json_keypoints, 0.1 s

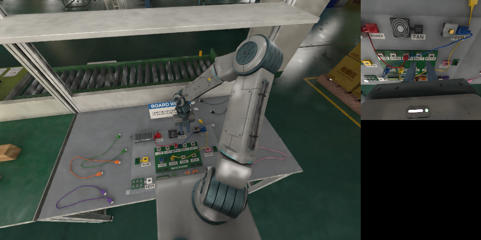R 424 44 128, -24 -3 -97, 12 -99 0, 27. Base. Camera -2 138 802, 60 -10 -79, -16 -99 0
{"arm": {"points": [452.1, 47.7, 245.0, 420.9, 67.6, 128.4, 426.5, 20.5, 128.5]}, "base": [0.0, 0.0, 0.000]}

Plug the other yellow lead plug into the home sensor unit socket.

{"arm": {"points": [471.1, 11.7, 245.3, 449.9, 32.1, 126.5, 457.1, -14.8, 126.7]}}
